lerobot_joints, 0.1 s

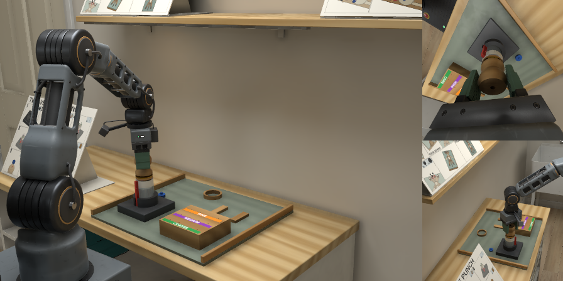R joints -18 17 106 0 56 -119, 471 131 1009, 1 0 -100, 69 72 0, 48. Torso joints 499. Camera -500 -845 1464, 77 58 -28, 59 -80 -3
{"j1.pos": -17.8, "j2.pos": 17.4, "j3.pos": 105.7, "j4.pos": -0.3, "j5.pos": 56.5, "j6.pos": -118.5, "grip.pos": 52, "t1.pos": 499.4}

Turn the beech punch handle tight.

{"j1.pos": -17.7, "j2.pos": 17.5, "j3.pos": 105.8, "j4.pos": -0.2, "j5.pos": 56.3, "j6.pos": -91.7, "grip.pos": 45, "t1.pos": 499.4}
